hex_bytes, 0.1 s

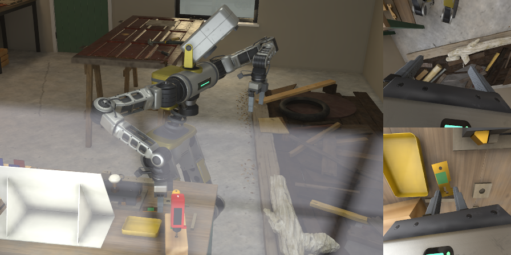R -85 983 1531, 0 100 -1, -5 1 100, 29. L 323 763 2066, 0 100 0, 50 0 86, 110. Base. Camera 1027, 1 39 92, 100 -3 0

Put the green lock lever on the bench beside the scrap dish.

8018088647EC7F982DFFF800800800800800800000800800800
